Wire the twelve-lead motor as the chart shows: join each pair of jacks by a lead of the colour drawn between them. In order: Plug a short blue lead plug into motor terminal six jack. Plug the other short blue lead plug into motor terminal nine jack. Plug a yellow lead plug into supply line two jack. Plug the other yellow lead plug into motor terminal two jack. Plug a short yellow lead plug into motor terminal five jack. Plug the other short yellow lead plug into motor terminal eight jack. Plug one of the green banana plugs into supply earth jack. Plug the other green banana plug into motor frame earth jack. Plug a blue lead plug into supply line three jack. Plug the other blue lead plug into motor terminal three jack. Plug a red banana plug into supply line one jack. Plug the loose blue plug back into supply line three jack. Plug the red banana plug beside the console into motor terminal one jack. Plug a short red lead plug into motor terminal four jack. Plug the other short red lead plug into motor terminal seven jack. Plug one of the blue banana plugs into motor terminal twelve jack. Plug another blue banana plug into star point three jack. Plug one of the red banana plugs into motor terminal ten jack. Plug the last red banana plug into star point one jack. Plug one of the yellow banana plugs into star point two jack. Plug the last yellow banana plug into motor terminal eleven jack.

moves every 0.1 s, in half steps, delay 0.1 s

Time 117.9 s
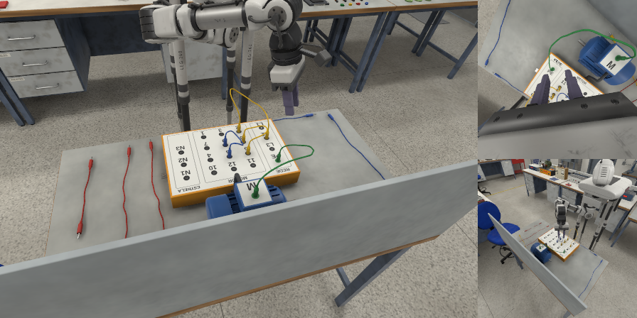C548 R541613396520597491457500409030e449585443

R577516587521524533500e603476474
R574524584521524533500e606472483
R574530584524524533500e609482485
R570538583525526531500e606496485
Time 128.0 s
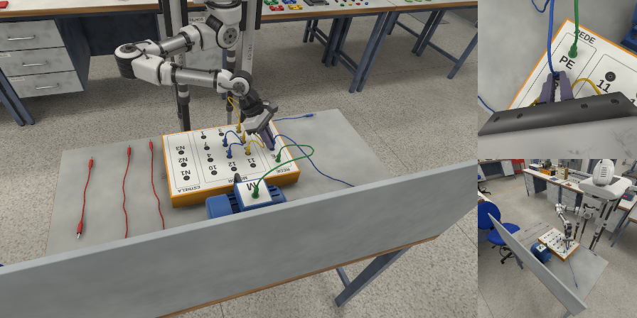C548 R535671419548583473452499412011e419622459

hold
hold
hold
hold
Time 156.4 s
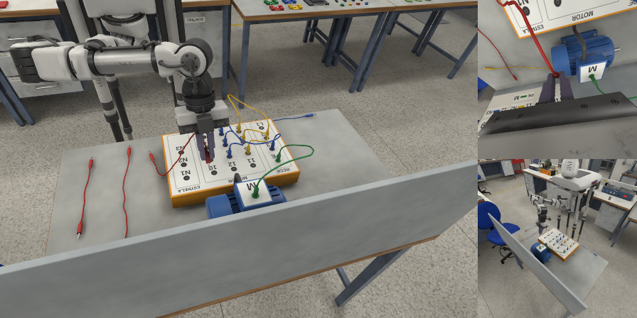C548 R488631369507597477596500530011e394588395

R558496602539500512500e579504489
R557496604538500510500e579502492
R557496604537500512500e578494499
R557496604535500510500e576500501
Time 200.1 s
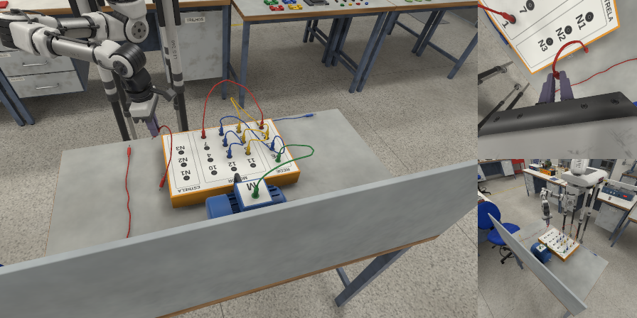C548 R445651408513599501506500400011e354594443

R555492496505452465500e504570482
R558494493507450465500e520568475
R561496491512450466500e533566471
R567500488514452469500e557564461
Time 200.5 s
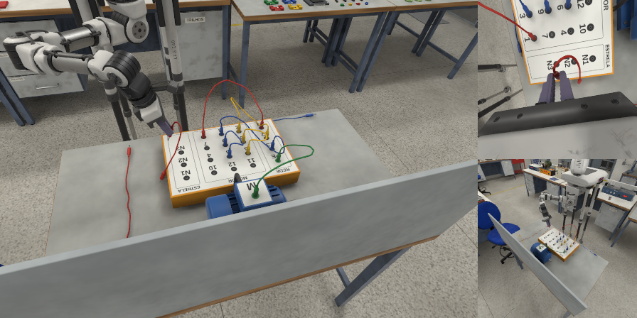C548 R456649407534593514539500408011e355607439

R574502487516452470500e570558460
R584508485519454473500e594554456
R588520484519458476500e605550459
R581540485516468482500e598546468
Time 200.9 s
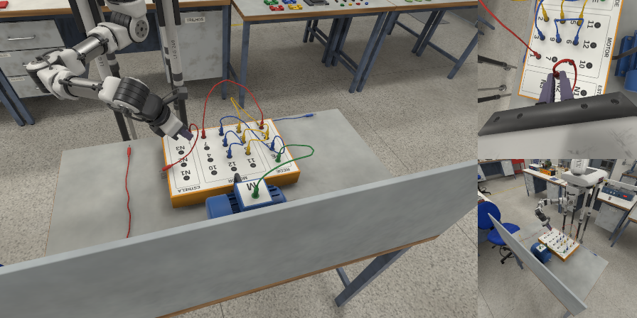C548 R472650405542582538567500425011e368619431

R565556489509480489500e574538481
R540556495503490494500e543530492
R517548497e516522499
R503528497
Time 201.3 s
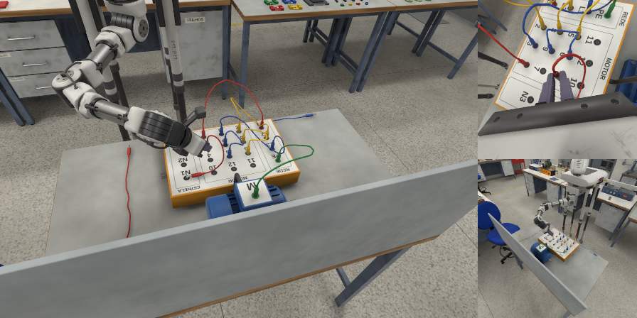C548 R483660403542576549576500435011e384627427

R499512499500502500500
hold
R500500500
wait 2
R500502500
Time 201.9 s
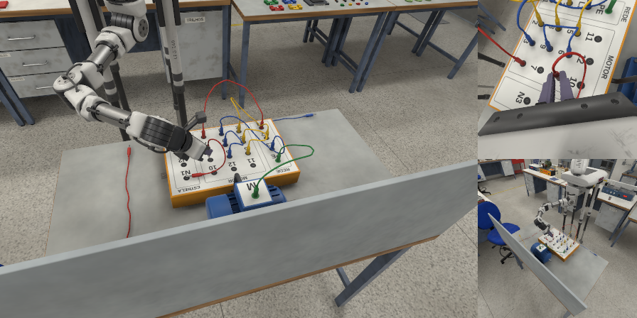C548 R483663403542576549576500435011e385629427

R501506501
R503510503501500501500
R504512504
R504512504500500503500
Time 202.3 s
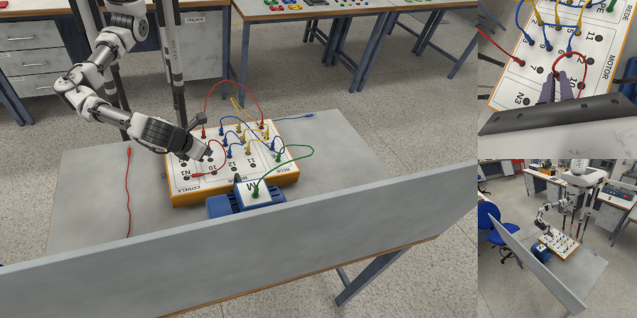C548 R484664403542576549576500435011e385630427

R503512503
R501512501
R500512500
R500512500
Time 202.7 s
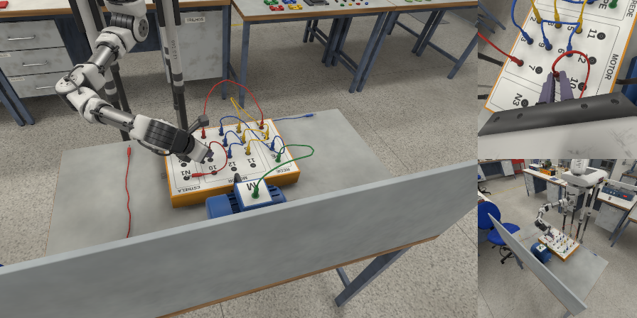C548 R484667404541577549576501435011e385631427

R500514500
R499514499
R499514499
R499516499
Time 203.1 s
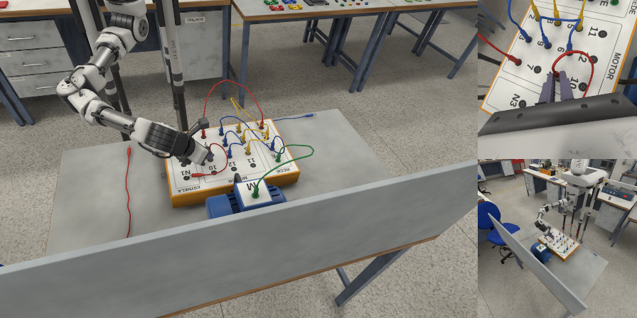C548 R484669404542577549576501435011e385632427

R497516500
R497516500
R497520500
R499522499
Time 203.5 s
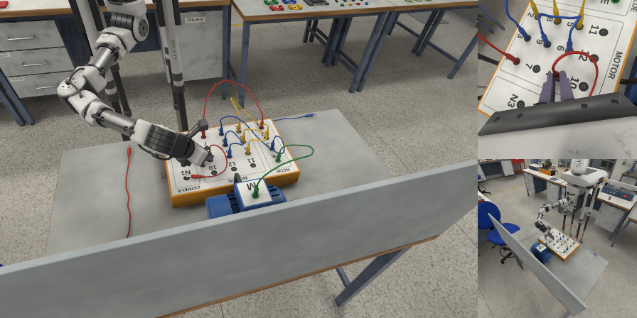C548 R484670404542576549576500435011e385633427

R499524499
R497526500
R497530500
R501504499500500500500
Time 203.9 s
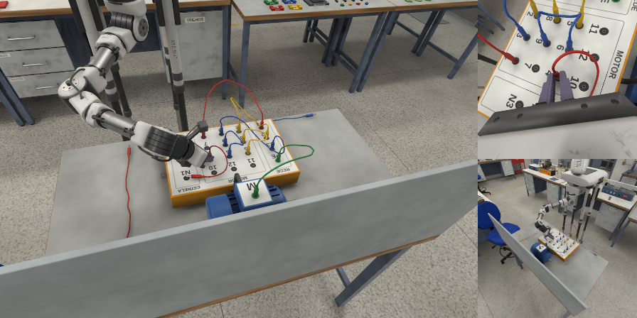C548 R484671404543576549576500434011e385635428

R500502500499500504500
R500502500
hold
hold
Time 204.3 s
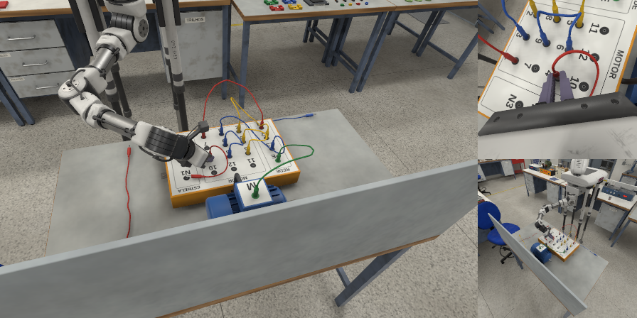C548 R484671404542576549576500434011e385635428

hold
R499502501500500503500
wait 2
R499500499
R499498499499498501519
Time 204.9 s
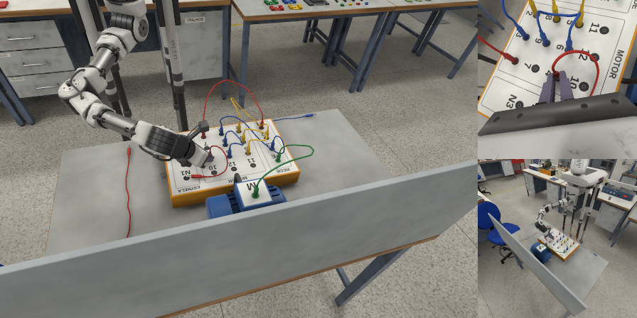C548 R484671404542577549575500434011e385635428

hold
R499498499500500500500
hold
hold
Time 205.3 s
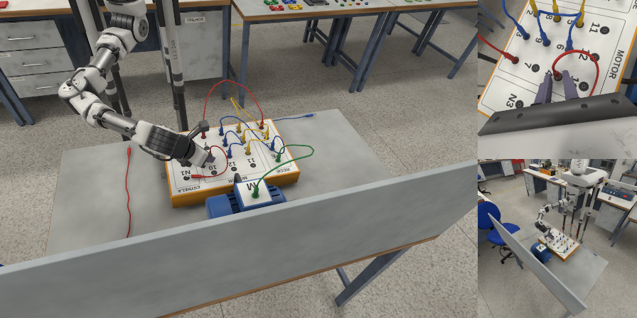C548 R484671404542577549576500435029e386634427

hold
R500496500
R494478491
R486452483e501468493
R475420471e500452492
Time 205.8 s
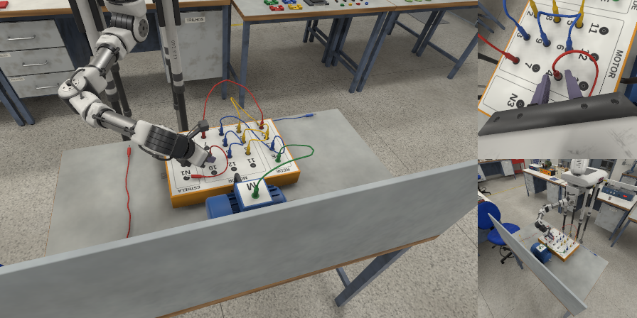C548 R484670403542577549576501435030e386634427

R471404467497500503500e497438494
R475414469484506515500
R483436477470512529500
R490458484461516538500
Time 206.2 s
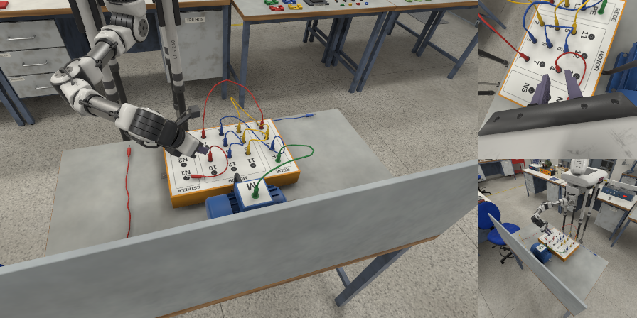C548 R479653397540580545575501433030e385622426

R493468487461518541500
R497476489461518543500e528414503
R502478487463518545500e538414507
R503482486466518545500e555420508
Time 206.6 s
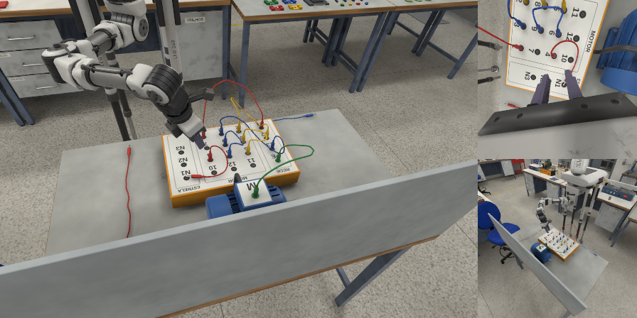C548 R477645394519597518566501425030e387605426

R504486484467518546500e569432508
R507492482468516548500e582446509
R511498480468516548500e595458511
R511506480470518549500
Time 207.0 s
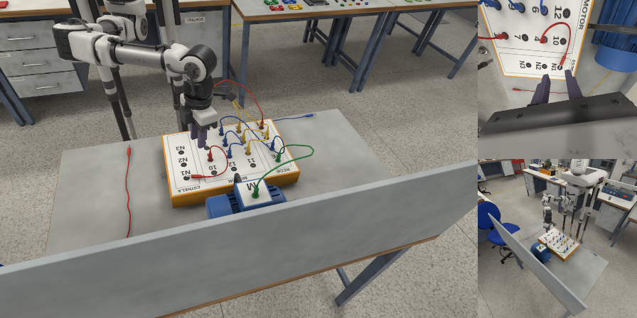C548 R478642390488599493556501417030e400591428

R513514482471518551500
R509522486474516551500
R506532489475516552500
R499544493478516552500e603532519
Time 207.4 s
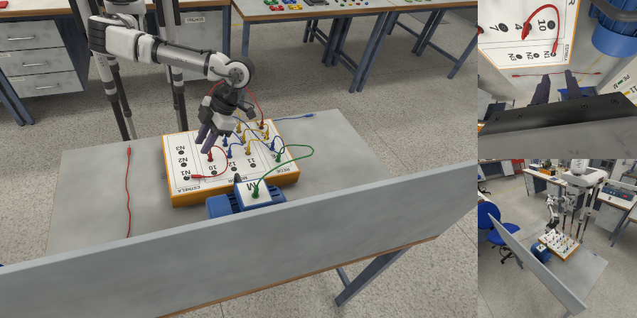C548 R480644387454586478545501411030e421589430

R497554494480516548500e599534524
R492568497486510531500e565532515
R489578500e525534500
R486572500e497530491
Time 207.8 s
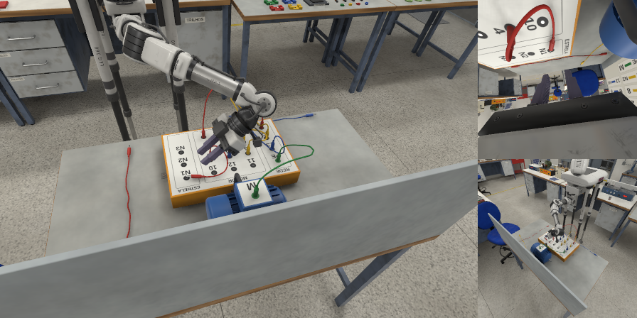C548 R480654386428564473535500406030e440596434

R492556500e496524493
R497530500
R499512501
hold
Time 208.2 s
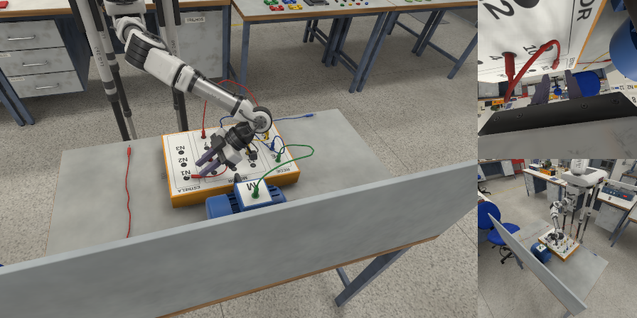C548 R478665385428563473535500406030e440601433

hold
hold
R500500500500500500494
R499504499
R497508497
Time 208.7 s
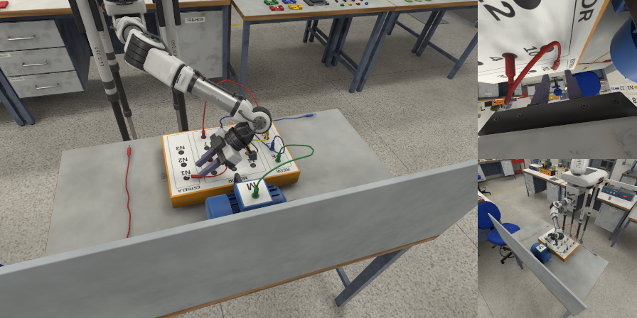C548 R478665385428564473535500406030e439600433

R496512496
R496510496501500499500
R496510496
R496510496
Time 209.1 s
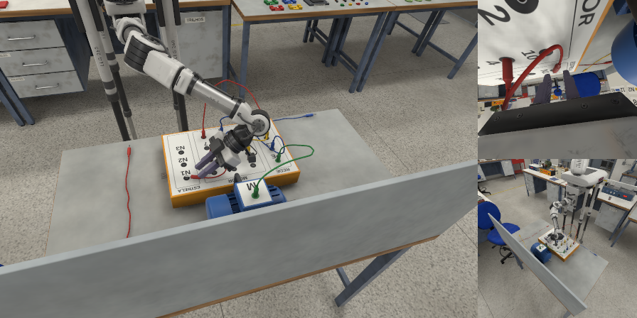C548 R477667385428564473535500406024e439602433

R496512496
R494512497
R494512500
R494512500
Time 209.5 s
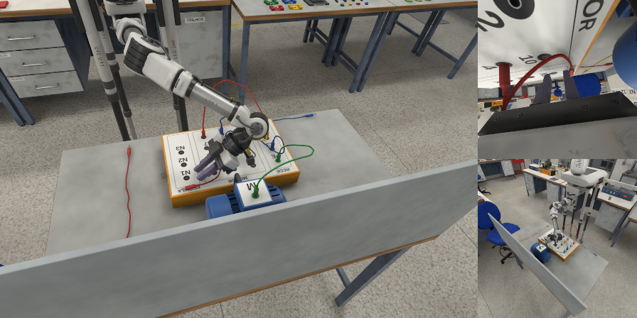C548 R476669384428564473535500406024e439603432

R494510500
hold
hold
R500502500500498500476
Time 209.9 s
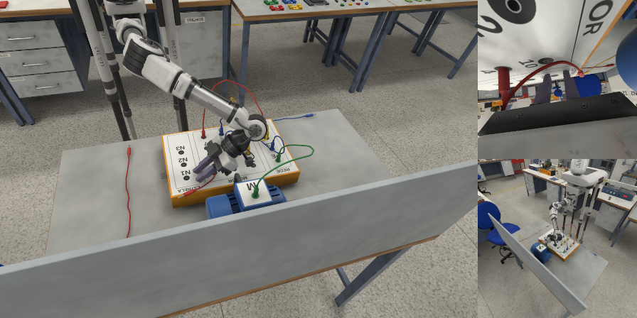C548 R475671384428564473535501406024e438604432

hold
hold
R499500499499500499500
hold
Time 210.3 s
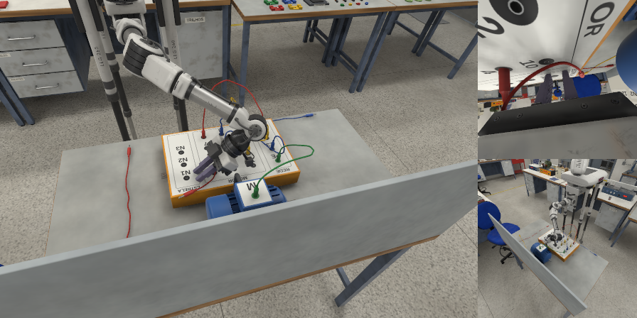C548 R475671384428564473536501407013e438604432

hold
hold
hold
R500500500500500500530
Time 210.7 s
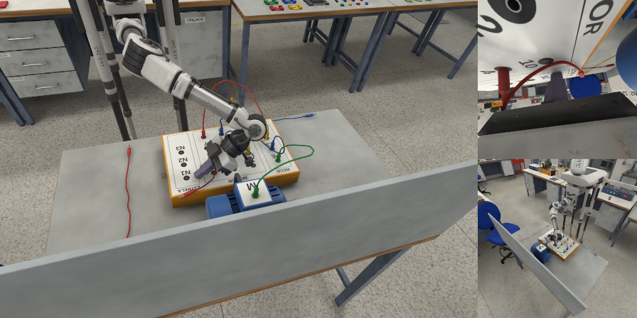C548 R475671384428564473535500406000e438604432

hold
hold
hold
hold
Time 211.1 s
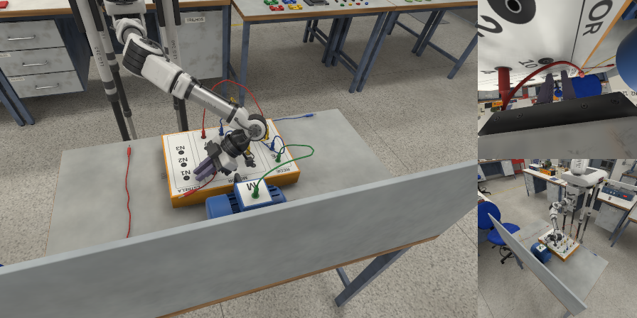C548 R475671384428565474535500406023e438604432

hold
R501498499
R506486500
R511472500
